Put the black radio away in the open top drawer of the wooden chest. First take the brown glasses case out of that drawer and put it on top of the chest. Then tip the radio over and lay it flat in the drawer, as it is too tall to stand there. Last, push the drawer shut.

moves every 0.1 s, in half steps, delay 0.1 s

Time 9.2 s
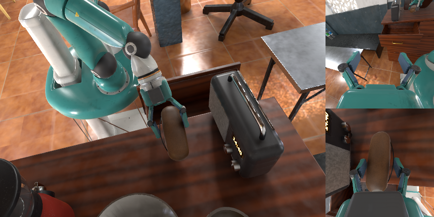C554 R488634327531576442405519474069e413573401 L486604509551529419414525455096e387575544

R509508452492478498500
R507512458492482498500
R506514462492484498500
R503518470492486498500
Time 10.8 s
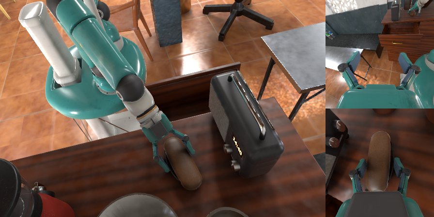C554 R491648313547568444415517450079e424574394 L486604509551529419414525455096e387575544

hold
hold
hold
R500498500
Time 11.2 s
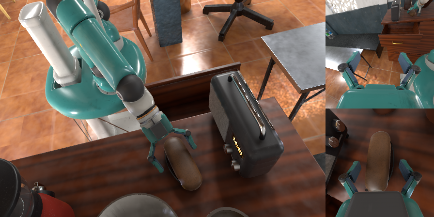C554 R491648312547568444415517450096e424574394 L486604509551529419414525455096e387575544

hold
hold
R492476506
R483454513
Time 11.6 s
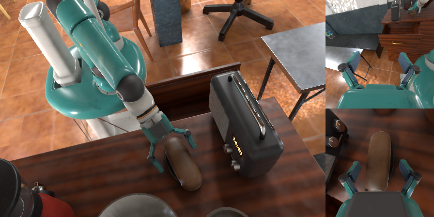C554 R490646313547568444415517450096e423574395 L486604509551530419414525455096e387575544

R478442516
R480442517503500499460
R486436518506500494460
R495428523510500489460
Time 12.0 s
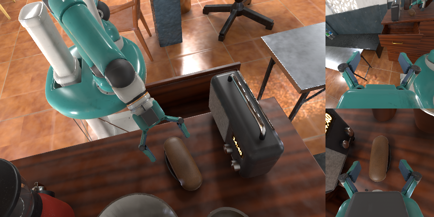C554 R486634317548568445415520450096e417572403 L486604509551530419414525455096e387575544

R508430526516500482500
R524440524523498476460
R531454521526496473460
R534464517526496471460
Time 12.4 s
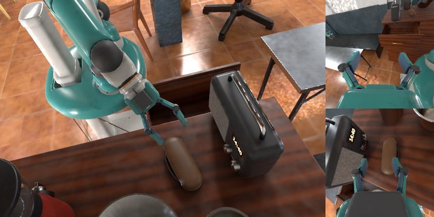C554 R490621322560567456421540454050e415571406 L486604509551529419414525455096e387575544

R535470515525496468471
R536472514525494468500
R536476514524494470500
R536478512524494470500
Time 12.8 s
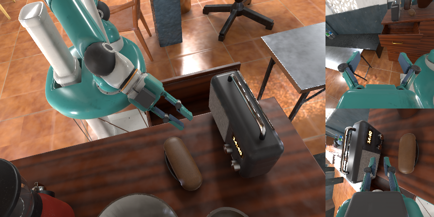C554 R497616325574560469433562460021e417571405 L486604509551529419414525455096e387575544

R534482511524494470500
R532482510522496469500
R533482509522496469500
R533484509523494468500
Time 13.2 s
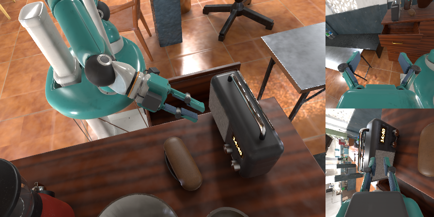C554 R505612328588544483452584473021e421573400 L486604509551529419414525455096e387575544

R533484509523494468500
R533486509522494469500
R530486510522494469500
R530486510522494469500
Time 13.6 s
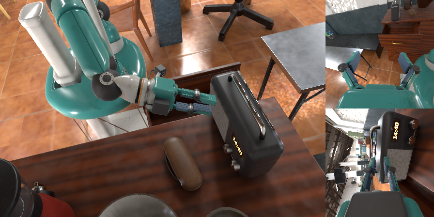C554 R513609330597525493474596487021e424574395 L486604509551529419414525455096e387575544

R527490507519496475500
R522492505515496480500
R511494504510498489500
hold
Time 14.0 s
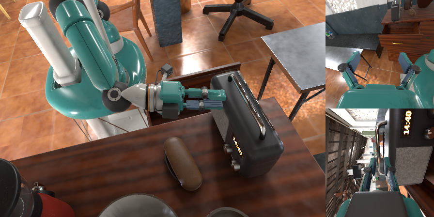C554 R517608331599511497489599497021e426576391 L486604509551529419414525455096e387575544

hold
hold
R525498500498500499500
R552496500
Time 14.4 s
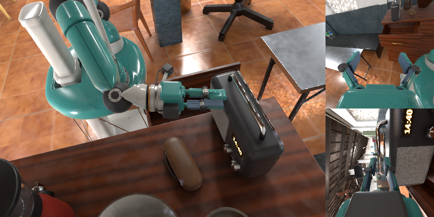C554 R519607331599510497490599497021e427576390 L486604509551529419414525455096e387575544

R563498499
R559502498
R551502500
R544500500
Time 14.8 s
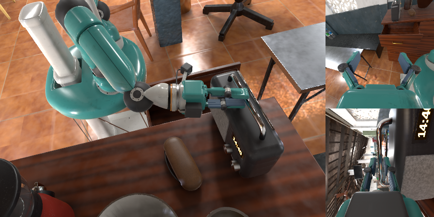C554 R531608331599510497489599497021e430578386 L486604509551529419414525455096e387575544

R536498499501502498500
R530498499
R515498499
R504498499
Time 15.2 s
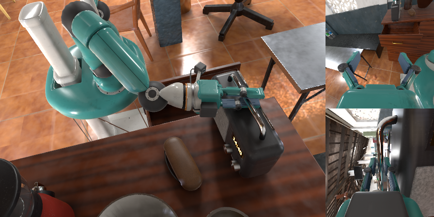C554 R539608330599510497490599498021e434581383 L486604509551529419414525455096e387575544

hold
R500498500500500500479
hold
hold
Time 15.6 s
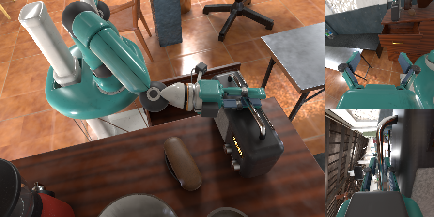C554 R539608330599510496490599498021e434581383 L486604509551529419414525455096e387575544

hold
hold
hold
hold
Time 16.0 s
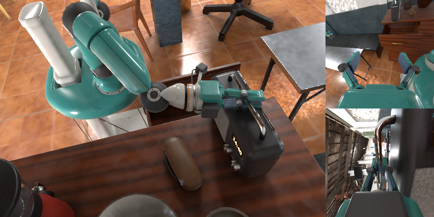C554 R539609330599510496490599498010e435581383 L486604509551530419414525455096e387575544

R497492501
hold
hold
hold
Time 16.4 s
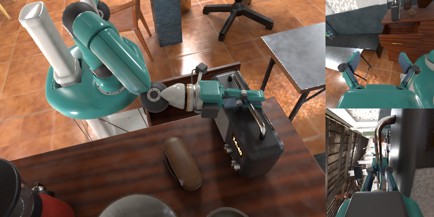C554 R539609330599510496490599498010e434581383 L486604509551530419414525455096e387575544

R492474504
R487456513497496501500
R479446533496488507500
R473450552494480513500
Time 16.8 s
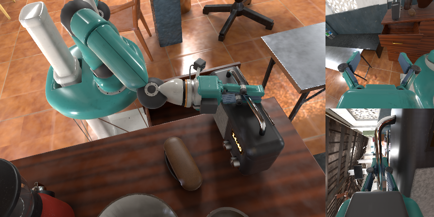C554 R537603333599512501488599496010e432579385 L486604508551530419414525455096e387575544

R470466562492476518500
R471482564489472520500
R473494563489472522500
R474496561487472521500
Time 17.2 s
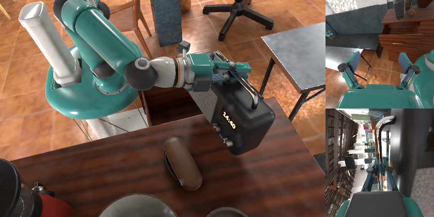C554 R531599347595527519475596487010e428577389 L486604509551530419414525455096e387575544

R476498562487470521500
R476498562485470520500
R474502561483472520500
R475502559484472518500
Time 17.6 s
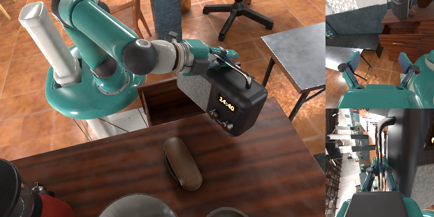C554 R526601360584543534466590471010e427576391 L486604508551530419414525455096e387575544

R473502558484472518500
R475502557482470517500
R476504555481470515500
R476506553479472514500
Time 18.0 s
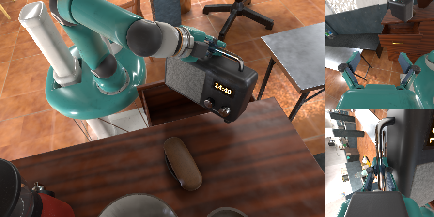C554 R521603372568557545464580453010e426575392 L486604509551530419414525455096e387575544

R475506553479472514500
R475508553479472514500
R476510549477472512500
R476512547476470509500
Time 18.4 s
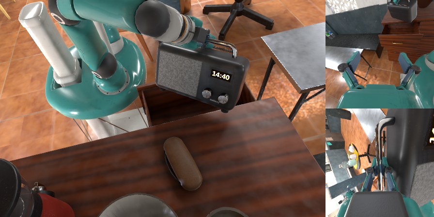C554 R517606383555569548467570437010e425575393 L486604509551530419414525455096e387575544

R475516545476470509500
R476520541474472508500
R478524537472472508500
R478528535473472506500
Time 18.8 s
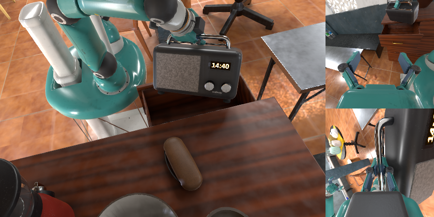C554 R513611392540579546479557420010e424575393 L486604509551530419414525455096e387575544

R479532531473474504500
R481536527473474504500
R483540522472472503500
R486546517470472501500
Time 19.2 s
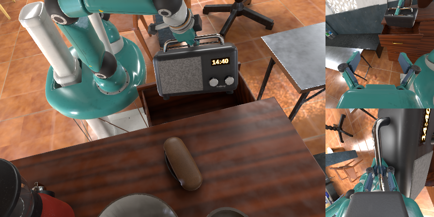C554 R508622399527589537498538408009e422575393 L486604509551530419414525455096e387575544

R488550511471474499500
R488552505472476497500
R490548499473478498500
R490538497478482497500
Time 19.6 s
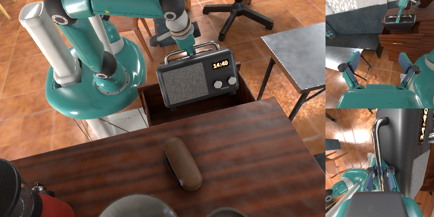C554 R507635401523594525517521404009e422575393 L486604509551530419414525455096e387575544

R495518496
R497498497492498499500
hold
hold
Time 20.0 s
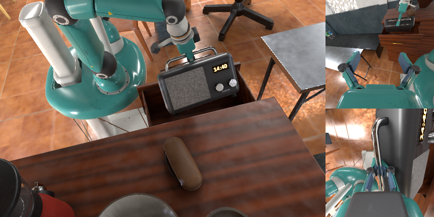C554 R506639400521595521521517404009e423575393 L486604509551530419414525455096e387575544

R498490499495500496500
hold
R497506495492500498500
R500532485486500498500
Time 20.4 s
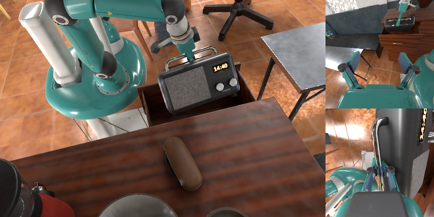C554 R506640400522595521521516404009e422575393 L486604509551530419414525455096e387575544

R504556474482498496500
R507572465478498495500
R508578456474500496500
R507574452474500496500
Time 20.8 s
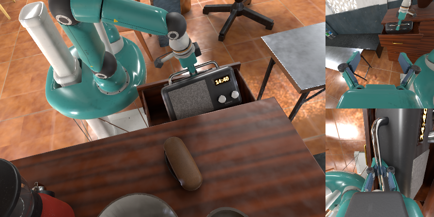C554 R508654394524596512522506403009e425575393 L486604509551530419414525455096e387575544

R508564442470500495500
R511556428467502491500
R513546422465502491500
R513536422465502491500
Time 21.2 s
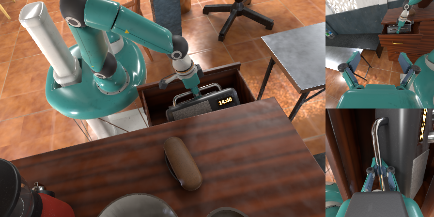C554 R511670381528596493521487403009e432577391 L486604509551530419414525455096e387575544

R510530442471502493500
R505524472478500495500
R499522497484500497500
R497520510490500497500
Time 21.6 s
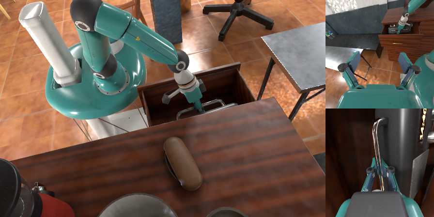C554 R513679371531593479520472406009e439579389 L486604508551530419414525455096e387575544

R494522517496500499500
R493522517498500499500
R491526520502500501500
R491530520504500501500
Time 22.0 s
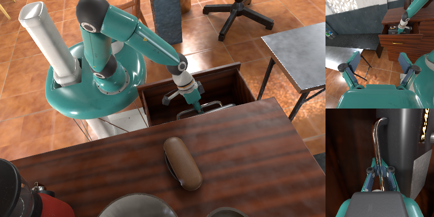C554 R512685374532592477520470407009e443580388 L486604509551530419414525455096e387575544

R494530519506500502500
R494534517506500502500
R495532515506500502500
R496528513506500502500
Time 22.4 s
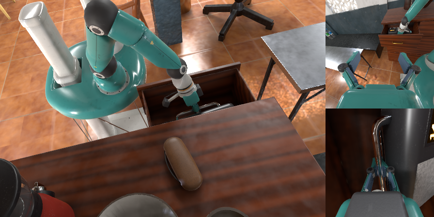C554 R511694379531593480520473406009e449583387 L486604509551530419414525455096e387575544

R495516509
R496504505504500501500
hold
hold
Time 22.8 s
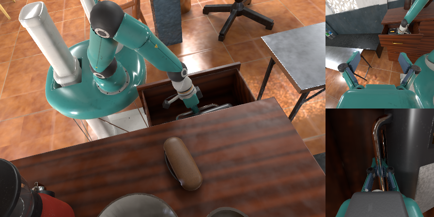C554 R511697380530594482521476405008e451584386 L486604509551530419414525455096e387575544

hold
R498498499501500498510
R498498499501500498507
hold
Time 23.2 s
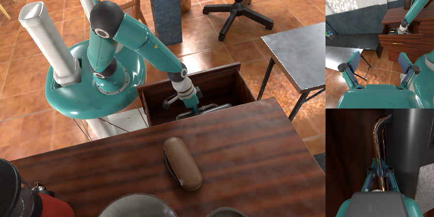C554 R511697380531594483521476405008e451584386 L486604509551529419414525455096e387575544

hold
hold
hold
hold
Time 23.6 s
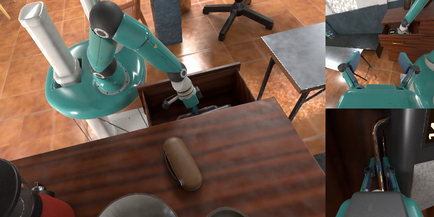C554 R511697380531594483521476405019e450584386 L486604509551529419414525455096e387575544

R500498500
hold
hold
R493476502
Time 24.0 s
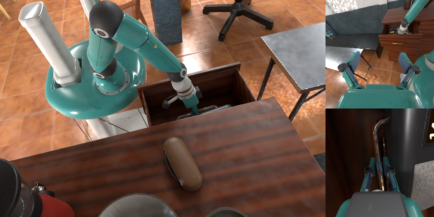C554 R511697380531594483521476405019e450584386 L486604509551529419414525455096e387575544

R487456506
R482446509
R482444511
R486436512497500501500
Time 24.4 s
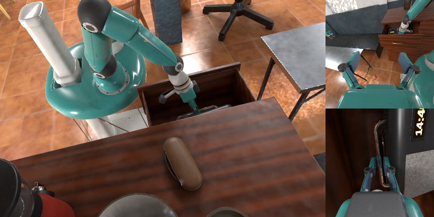C554 R508688381531593482520476405019e444580388 L486604509551529419414525455096e387575544

R487428515493502502500
R489418520489502503500
R491410527484502503481
R494408538478504503500
